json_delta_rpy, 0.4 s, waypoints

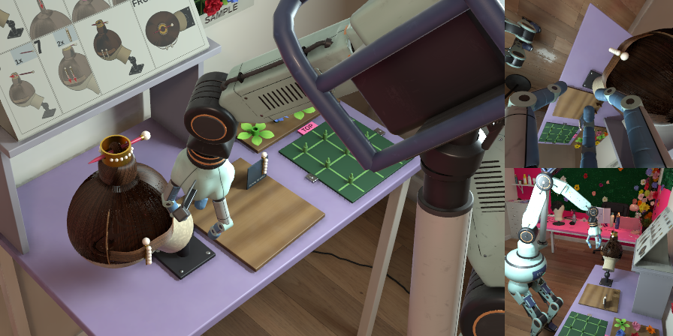R 396 222 250, 20 0 -98, 97 12 20, 40, tips 0 -45 147, 17 10 148, -17 10 147. Base. Camera -351 687 1158, 58 -45 -68, -57 -82 5

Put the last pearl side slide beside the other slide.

{"arm": {"position": {"x": 62.8, "y": -129.9, "z": -30.7}, "rotation": {"roll": 0.5, "pitch": -1.2, "yaw": 5.5}, "grip": 0.29, "thumb": {"thumb_x": 0.0, "thumb_y": 0.4, "thumb_z": 0.0}, "index": {"index_x": -0.5, "index_y": 0.0, "index_z": 0.0}, "middle": {"middle_x": 0.5, "middle_y": 0.1, "middle_z": -0.4}}, "base": {"forward": 0.0, "left": -0.2, "turn_left": 0.0}}
